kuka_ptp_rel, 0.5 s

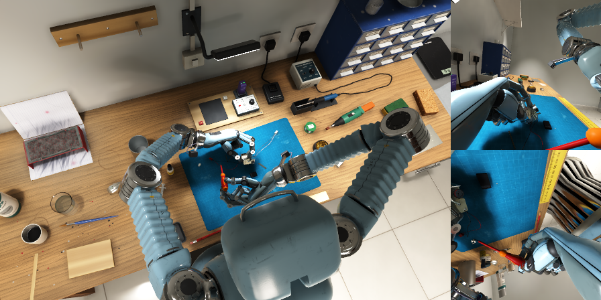R joints 95 80 -129 139 55 13 -125, 341 -26 134, 64 76 8, -51 50 -70, 15, tips 16 72 126, 25 103 127, 7 103 127, -10 65 57, -22 62 51. L joints 81 25 -107 57 13 59 105, 444 -136 52, -72 -28 -63, -19 96 -20, 16, tips 14 -73 127, 27 -104 128, 8 -106 127, -9 -64 58, -22 -62 51. Torso joints 328. Camera 100 156 1187, 32 -19 -93, -34 -94 8

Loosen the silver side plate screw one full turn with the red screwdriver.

R: PTP_REL {A1 23.88, A2 0.83, A3 -15.78, A4 -3.95, A5 -55.92, A6 12.25, A7 58.04}
R: GRIP(0.5)
L: PTP_REL {A1 0.15, A2 0.17, A3 0.02, A4 0.30, A5 0.01, A6 -0.13, A7 0.03}
L: GRIP(1.5)
SET_torso({t1 -0.9})
